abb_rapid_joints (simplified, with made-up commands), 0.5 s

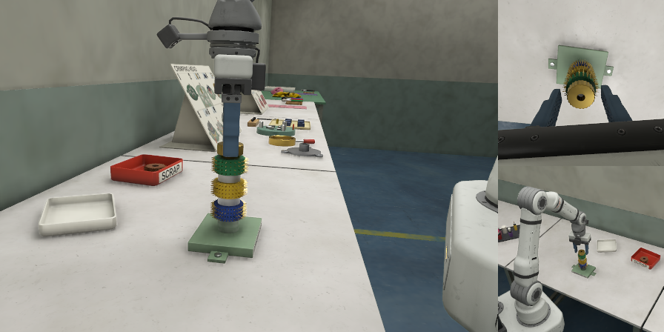R joints -20 17 120 0 43 168, 468 147 149, 0 0 -100, 53 -85 0, 55. Torso joints 478. Camera 196 607 254, 45 -86 -25, -88 -47 4
MoveAbsJ [-19.9,17.4,120.0,-0.1,42.7,167.7], v10, fine, tool0;
g_MoveTo 54.6;
Set_torso [478.2];

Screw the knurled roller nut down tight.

MoveAbsJ [-19.8,10.3,121.5,0.4,43.7,167.4], v100, fine, tool0;
